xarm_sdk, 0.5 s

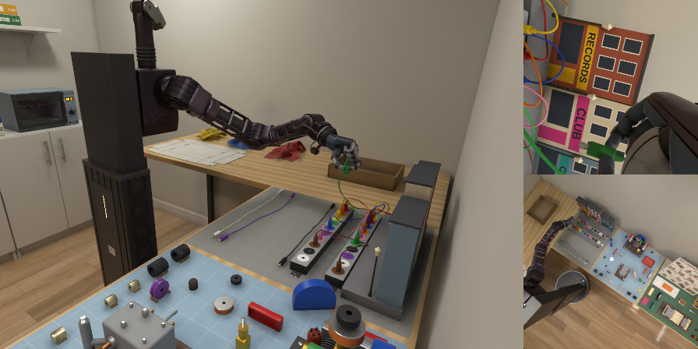R 204 -714 200, -70 -48 -53, 52 -85 7, 2, tips 14 28 90, 16 47 92, 6 37 53, -8 36 47, -18 35 43. Base. Camera -612 -1045 490, 74 58 -35, 63 -78 3
arm.set_servo_cartesian([203.9, -713.8, 199.6, 172.0, 57.8, 24.7])
arm.set_gripper_position(19)
arm.move_thumb(14.5, 27.9, 90.5)
arm.move_index(15.9, 47.3, 92.2)
arm.move_middle(5.6, 37.5, 53.0)
arm.move_ring(-8.1, 35.8, 47.2)
arm.move_little(-18.5, 35.2, 42.8)
base.move(0.0, 0.0, 0.0)

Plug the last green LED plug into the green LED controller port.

arm.set_servo_cartesian([203.2, -713.3, 199.8, 171.9, 57.8, 24.6])
arm.set_gripper_position(0)
arm.move_thumb(15.0, 33.6, 88.2)
arm.move_index(16.5, 41.8, 89.5)
arm.move_middle(5.5, 37.5, 52.9)
arm.move_ring(-8.1, 36.0, 47.2)
arm.move_little(-18.2, 35.2, 43.1)
base.move(-0.1, 0.0, 0.0)
